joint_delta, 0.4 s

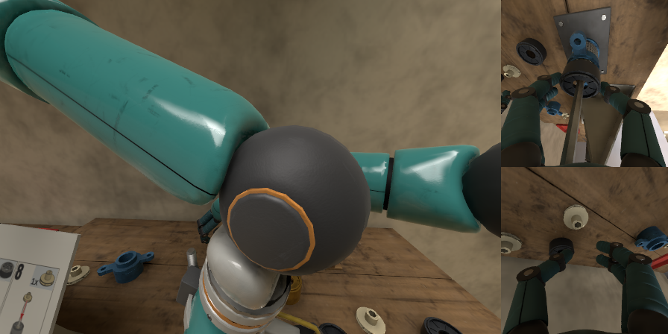R joints 71 11 -58 56 59 -55 -73, 573 113 79, 27 43 -86, -61 77 19, 35, tips 0 -26 145, 12 25 147, -12 25 147. L joints 96 26 -100 115 75 -87 102, 315 67 115, 13 34 -93, -98 19 -7, 56, tips 0 29 148, 12 -40 150, -12 -49 147. Torso joints 475. Base. Head 3 17. Camera 201 5 373, 96 5 -29, 5 -100 0

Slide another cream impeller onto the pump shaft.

R474493492480491530483493t500505500i500496500m500497500 L489499490494485506499485t500492499i500512499m500500500 B500500500 E500500
